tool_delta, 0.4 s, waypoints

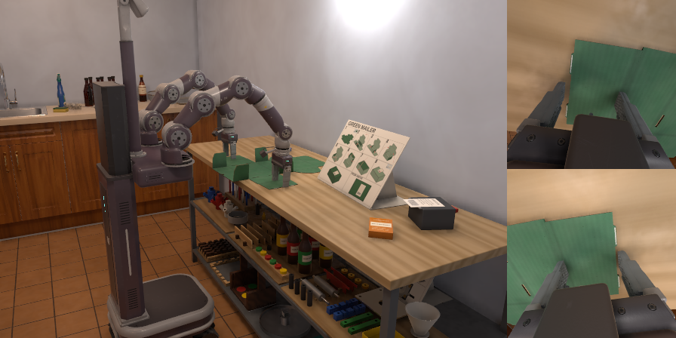R 114 585 1824, -5 100 5, 47 6 -88, 80. L -132 585 2280, 3 100 -5, 47 -6 -88, 80. Base. Camera 602, 0 28 96, 100 1 0

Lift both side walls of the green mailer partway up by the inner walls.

R500495503500500500500 L500505503500500500500 B500500500
